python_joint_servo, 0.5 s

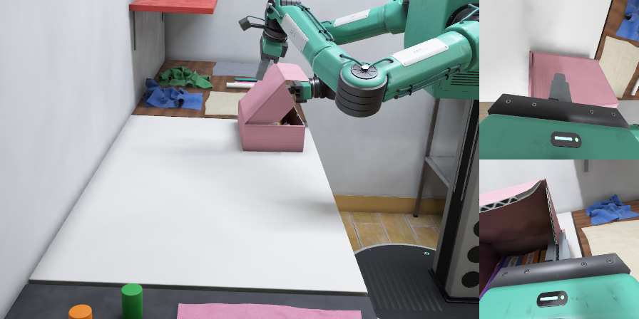R joints 66 38 -107 126 -29 -91 104, 563 -114 118, 99 4 -11, 4 -100 -1, 2. L joints 72 32 -62 105 72 -92 68, 612 80 213, 24 -26 -94, 1 -96 27, 0. Torso joints 615. Base. Camera 688 1598 570, -2 -93 -38, -100 0 4
right.servo_j([1.150, 0.660, -1.869, 2.191, -0.498, -1.592, 1.815])
right.gripper.move(0.002)
left.servo_j([1.265, 0.553, -1.082, 1.826, 1.262, -1.601, 1.190])
left.gripper.move(0.000)
torso.move(0.615)
base.move(0.000, 0.000, 0.000)

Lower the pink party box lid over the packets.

right.servo_j([1.150, 0.659, -1.867, 2.191, -0.492, -1.596, 1.813])
right.gripper.move(0.000)
left.servo_j([1.230, 0.467, -1.116, 1.785, 1.220, -1.575, 1.226])
